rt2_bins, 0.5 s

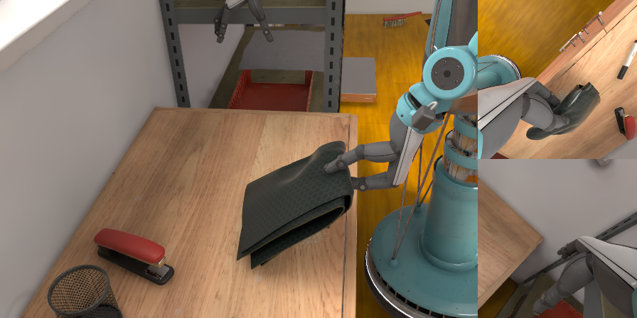R 566 42 961, 0 0 -100, 100 0 0, 96, tips 15 -12 123, 21 106 124, 4 106 125. L 335 503 938, 93 0 -37, 37 1 93, 8, tips 16 -32 125, 21 -54 126, 4 -55 126. Camera 333 1090 1411, 20 -78 -60, -98 -20 -8

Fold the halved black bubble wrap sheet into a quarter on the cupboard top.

0 128 128 128 128 128 128 0 128 128 128 128 128 128 128 128 128 90 128 80 128 92 128 255 128 128 128 128 128 128 128 128 128
